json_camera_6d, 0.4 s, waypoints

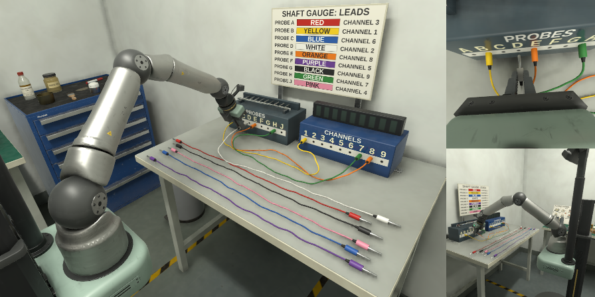R 75 -99 1213, 41 57 71, 71 29 -64, 12. Base. Camera 557, -7 -88 -47
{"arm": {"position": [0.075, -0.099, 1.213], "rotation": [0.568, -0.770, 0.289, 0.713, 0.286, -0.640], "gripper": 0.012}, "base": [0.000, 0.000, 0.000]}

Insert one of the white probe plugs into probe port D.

{"arm": {"position": [0.091, -0.107, 1.227], "rotation": [0.568, -0.772, 0.287, 0.713, 0.286, -0.640], "gripper": 0.000}, "base": [0.000, 0.000, 0.000]}
